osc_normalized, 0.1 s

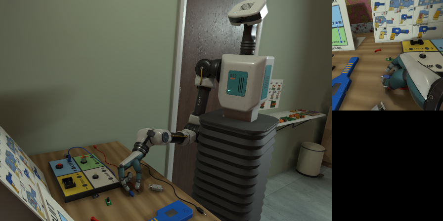R 538 -169 32, 31 61 -73, 89 -46 0, 10, tips 16 29 124, 15 64 125, 7 44 74, -10 40 66, -21 40 59. Base. Camera 1079 367 501, -78 -58 -22, -61 79 7

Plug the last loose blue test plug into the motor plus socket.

[0.004, -0.004, -0.014, -0.005, -0.002, 0.000, 0.80, 0.000, 0.000, 0.000, 0.000, 0.000, 0.000, 0.000, 0.000, 0.000, 0.000, 0.000, 0.000, 0.000, 0.000, 0.000, 0.000, 0.000, 0.000]
